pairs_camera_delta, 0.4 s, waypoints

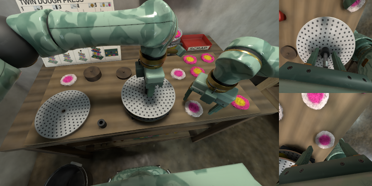R 223 42 415, 0 56 83, 79 51 -34, 88. L 34 -19 396, 0 55 83, 13 83 -55, 44. Base. Head -7 56. Camera 430, 0 -56 -83

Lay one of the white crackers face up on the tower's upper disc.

R: position x=+0 y=+0 z=+0 rotation rx=+0.0 ry=+0.5 rz=+0.7 | L: position x=-37 y=-14 z=-22 rotation rx=+0.0 ry=+0.4 rz=+0.0 | base forward=+0 left=+0 turn_left=+0.0
